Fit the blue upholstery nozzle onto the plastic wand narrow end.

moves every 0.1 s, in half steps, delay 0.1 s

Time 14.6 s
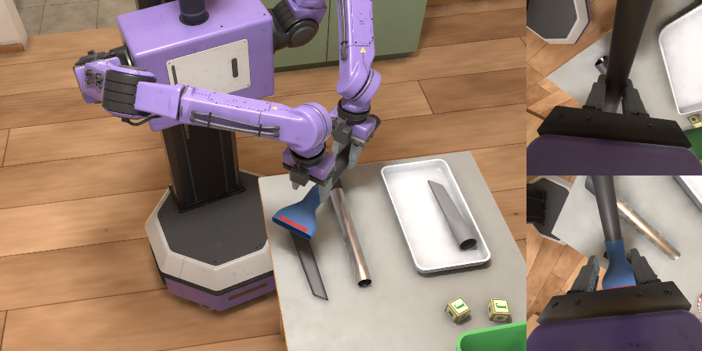C550 R518742446508599511583499444056e432683459 L539755475493599490583500445031e538652549

R423440561 L524502455498472501500
R415460576 L532502440498464501500
R419476575 L537502430498458501500
R429482568e427468508 L538502426500456500500
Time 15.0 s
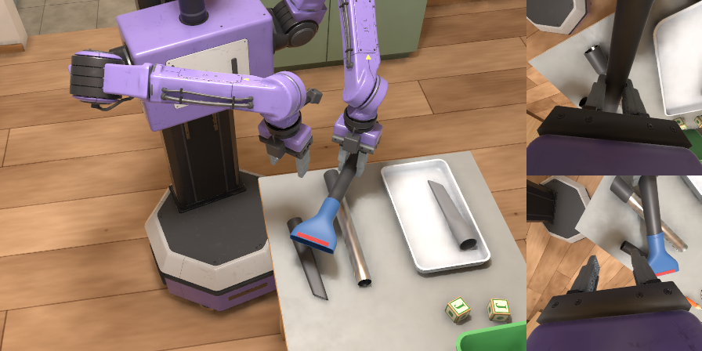C550 R506732455509599511583499444056e420674460 L543756468494599489591501459031e537653543

R445488552 L540502425499456498500
R462492539 L540504425499456498500
R478496524 L540510427498454499500
R489500512 L538520432498454499500
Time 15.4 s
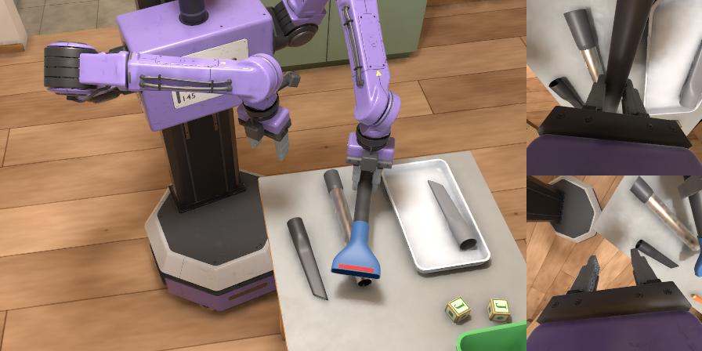C550 R497730464508599511583499444056e409670461 L550756455498599488599500483031e535656532

L529542445498456499500
L520564463498462499500
L509576483498474501500
L504578493
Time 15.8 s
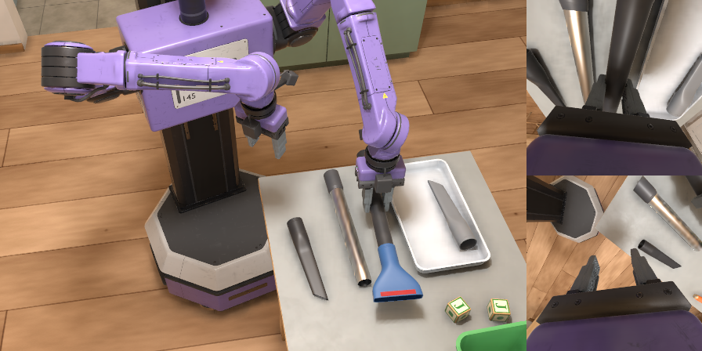C550 R496730464508599511583500444056e408670461 L555764447501599488600500508031e533661521

L502564499
L501550502
L501532502
L498518501
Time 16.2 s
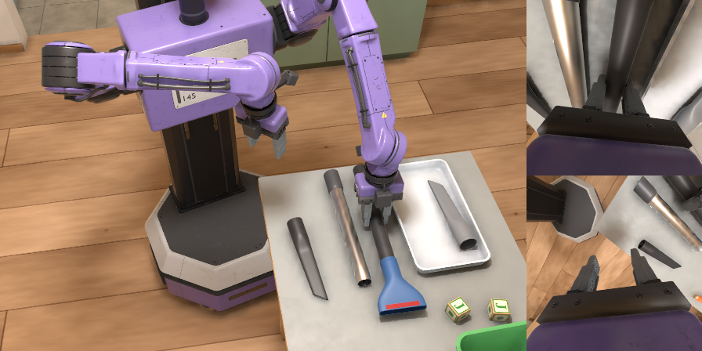C550 R496730464508599511583500444056e408670461 L555775446501599487599500511031e534667515

hold
hold
hold
hold
L500502500498498499514
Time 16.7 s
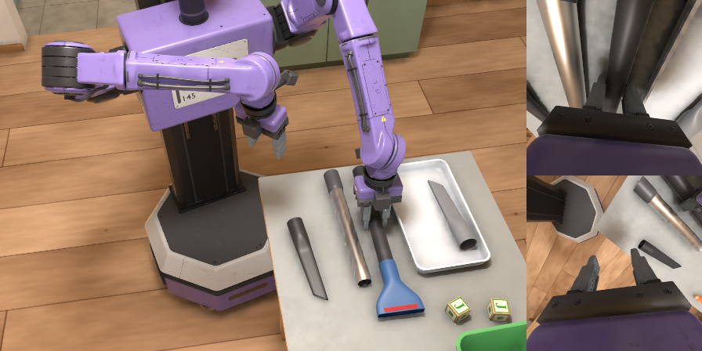C550 R496730464508599511583500444056e408670461 L555776447501599488599500511031e534667514

L500502500498498499511
hold
hold
L500490500
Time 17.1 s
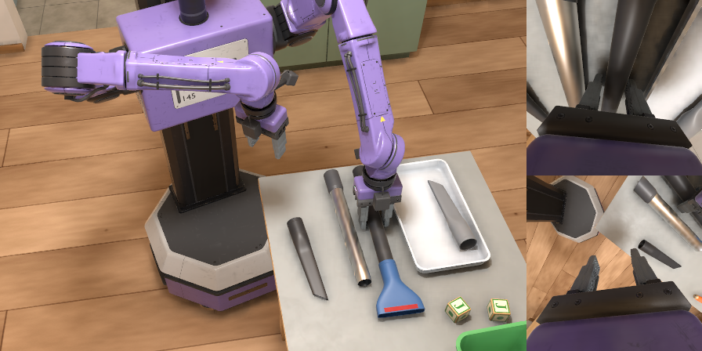C550 R496730464508599511583500444056e408670461 L555776446502599487599500512042e534667514

L500474500
L501446502
L499416504
L500394506
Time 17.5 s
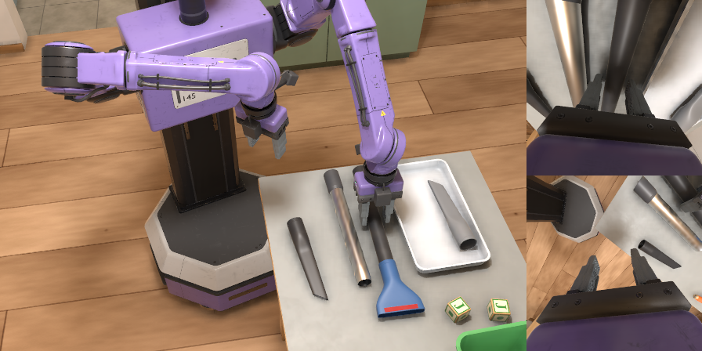C550 R496730464508599511583500444056e408670461 L555769447502599487599500512042e533664518

L500386506
L500394506
L499414504
L499442502
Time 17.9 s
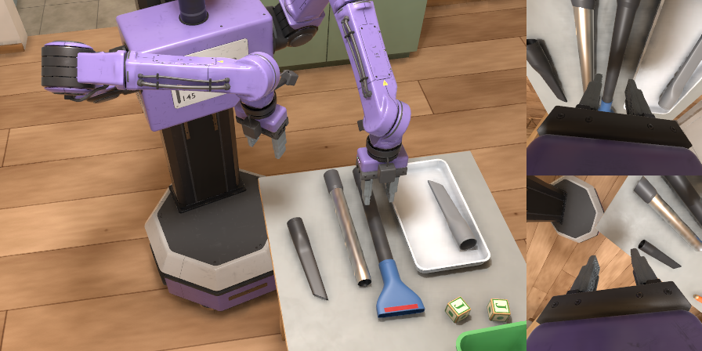C550 R496730464508599511583500444056e408670461 L555753448502599487599500512042e531659524

L500468500
hold
hold
hold
